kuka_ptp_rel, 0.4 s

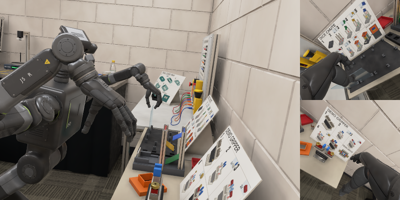R joints 41 95 12 109 98 -96 20, 360 -448 297, 0 0 -100, 100 0 0, 96, tips 15 -12 123, 21 106 124, 4 106 125, -13 107 122, -28 104 102. L joints 114 94 -81 119 86 -79 24, 403 424 178, 0 0 -100, -100 2 0, 20, tips 15 -30 124, 23 -64 126, 6 -65 125, -10 -40 66, -21 -39 60. Torso joints 203. Base. Camera 511 -1090 524, -8 98 -20, 99 10 10

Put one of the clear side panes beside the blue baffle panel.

L: PTP_REL {A1 -1.01, A2 0.61, A3 -0.80, A4 0.79, A5 -0.80, A6 1.63, A7 0.31}
L: GRIP(16.9)
L: SET_thumb({thumb_x -0.1, thumb_y -2.2, thumb_z 0.0})
L: SET_index({index_x 0.0, index_y 3.0, index_z 0.0})
L: SET_middle({middle_x 0.0, middle_y 2.1, middle_z 0.0})
